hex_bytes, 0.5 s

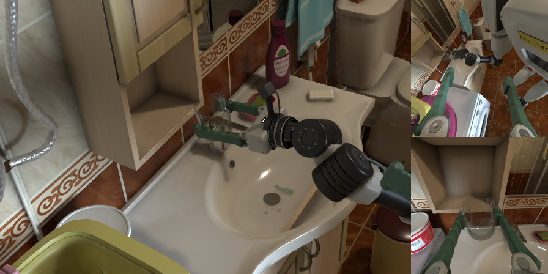R -44 759 983, -80 19 57, 55 -16 82, 68. L 238 502 461, 10 57 82, 85 38 -36, 124. Camera 1045, -5 64 77, 100 8 0

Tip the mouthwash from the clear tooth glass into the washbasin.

9FE56EC6685C8299B8920800800800800800800000
